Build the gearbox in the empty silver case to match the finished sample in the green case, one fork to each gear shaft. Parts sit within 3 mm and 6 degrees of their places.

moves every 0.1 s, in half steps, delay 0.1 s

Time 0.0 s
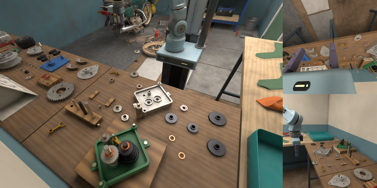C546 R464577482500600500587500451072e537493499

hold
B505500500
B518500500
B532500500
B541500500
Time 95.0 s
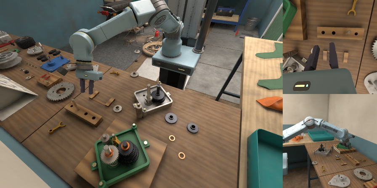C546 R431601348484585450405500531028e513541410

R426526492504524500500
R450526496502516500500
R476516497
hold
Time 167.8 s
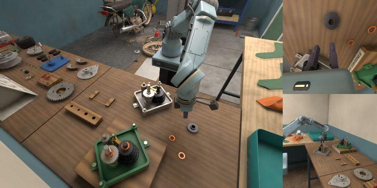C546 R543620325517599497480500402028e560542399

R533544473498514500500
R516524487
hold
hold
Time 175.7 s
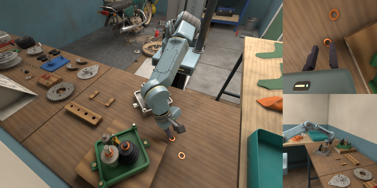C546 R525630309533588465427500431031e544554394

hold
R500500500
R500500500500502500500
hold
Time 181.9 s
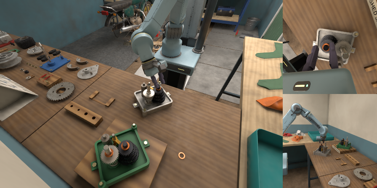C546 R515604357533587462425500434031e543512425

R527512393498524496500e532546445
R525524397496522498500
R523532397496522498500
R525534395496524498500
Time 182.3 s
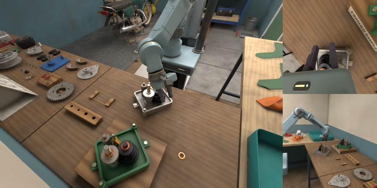C546 R520607334527585456415500447031e549521415

R525534395496524498500
R525534397496522498500
R523538397494522500500
R521542399494522500500
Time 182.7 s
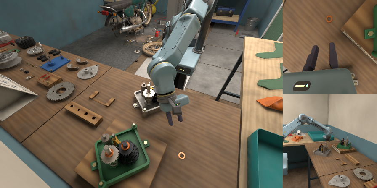C546 R526614311521584450407501463031e554537402

R521554405496522500500
R517566419496518500500
R512566448496512500500
R503554476
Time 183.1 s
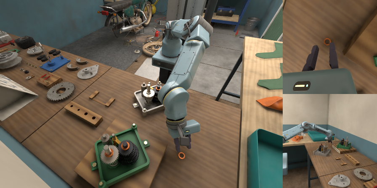C546 R530626293513583445403500476031e557558392

R500530490498502500500
hold
R498500500
hold
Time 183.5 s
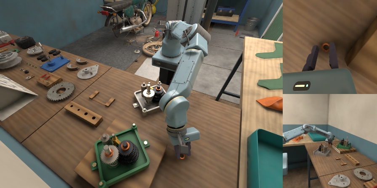C546 R530632291512582444402500478031e556565390

R500502500
hold
R500504500
R500510500
R500514500
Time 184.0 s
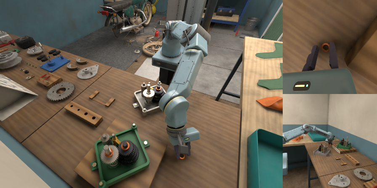C546 R530632291512582444402500478031e556565390

R500514500
hold
R500502500
hold
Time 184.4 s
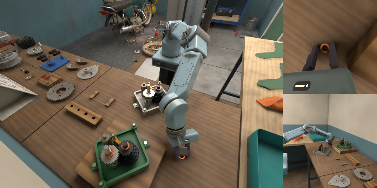C546 R530635291512582444402500478031e556566389

hold
R500500500500500500469
hold
hold
hold
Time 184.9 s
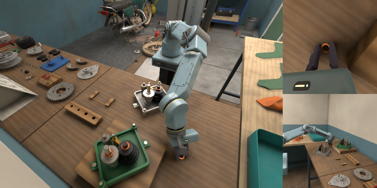C546 R530635291512582444402500478024e556566390

hold
hold
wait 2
R496476506
R493450516
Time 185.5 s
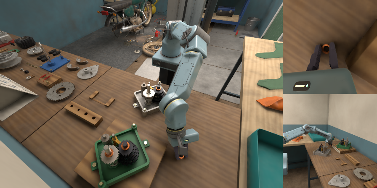C546 R530635291512582444402500478023e556566390

R485432534500498500500
R478432553500496500500e505418530
R472434567500494500500e501414534
R468442573502494500500
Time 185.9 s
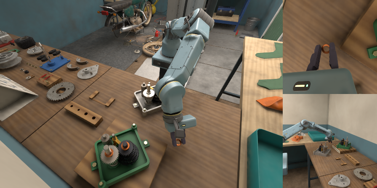C546 R527622298513582444403499477023e557552394

R466450577502494500500
R465452581500494500500
R465454581500494500500
R463456581502494500500
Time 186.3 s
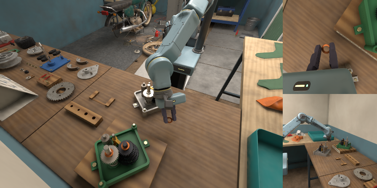C546 R519609317516582444404499472023e555534404

R463456583502492500500
R463454583502492500500
R463456581500494500500
R463462583500494500500
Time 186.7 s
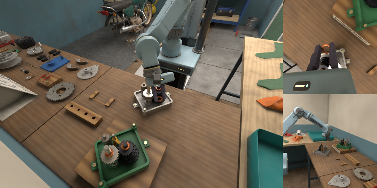C546 R511599335518582446406499467023e550520416

R461474587502494500500
R461490583502494500500
R474514557
R487532528500498500500
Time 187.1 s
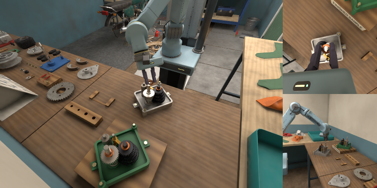C546 R504594352520582447407499463023e544510427

R494526510500498500500
hold
R500502500
hold
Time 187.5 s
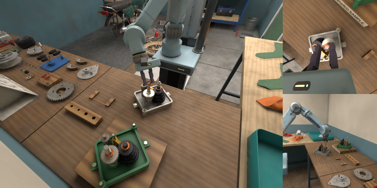C546 R502598355521582447408499462023e542510427

hold
hold
R502500498
R502500496
R502502498
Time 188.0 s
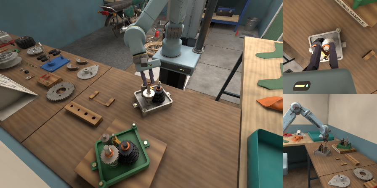C546 R502599355521582447408499462023e542511427

R500506500
R500508500e504506492
R500510500
R500510500
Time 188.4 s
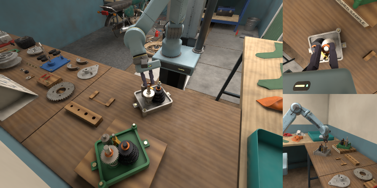C546 R502600355521582447408500462023e542511426

R500508500
R500506500
hold
hold
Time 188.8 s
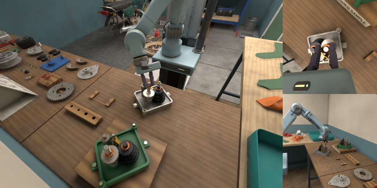C546 R502602355521582447408499462023e542512425

hold
R500530500
R502556500
R500546500
R500520502
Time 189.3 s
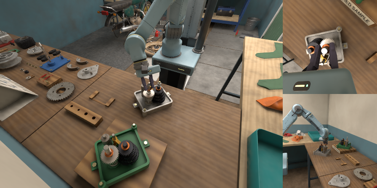C546 R502608355521582447408499462023e541515422

R500506500
hold
hold
hold
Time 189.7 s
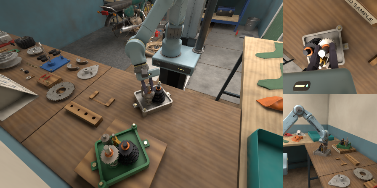C546 R502611355521582447408499462023e540516421

R500502500500500500510
R498502500500500500508
hold
hold
R500498498
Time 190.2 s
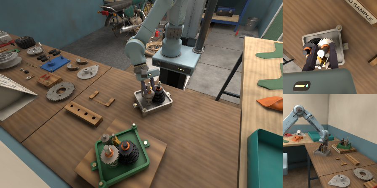C546 R502611355521582447408500462031e540516421

hold
R500500500
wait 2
R500472500
R500442502
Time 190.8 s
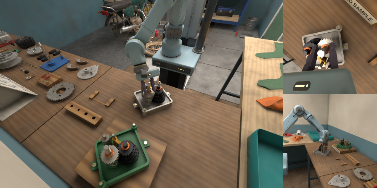C546 R502611355521582447408499462031e540516421

R504418510
R507408522
R518418547
R524436567
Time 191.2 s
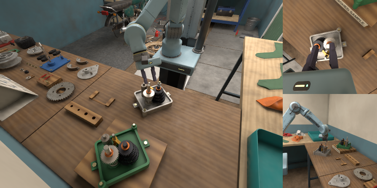C546 R503594357521582447408499462031e543508430

R524456563
R518474549502500500500
R511490526
R504498508
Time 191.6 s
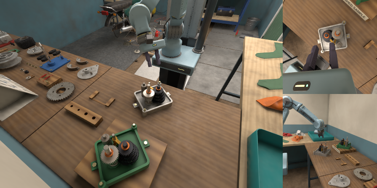C546 R508584370521582447408499462031e547499445

hold
hold
hold
hold
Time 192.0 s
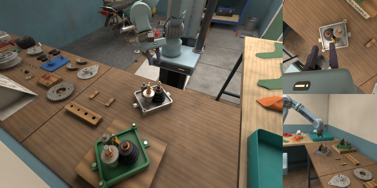C546 R508583371521582447407500462031e547498446

hold
hold
hold
hold
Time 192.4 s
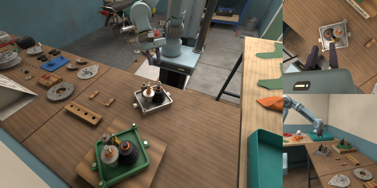C546 R508583371521582447407500462031e547499446

hold
hold
hold
hold
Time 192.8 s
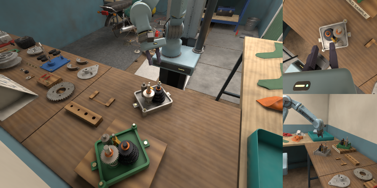C546 R508583371521582447407500462031e547499446

done
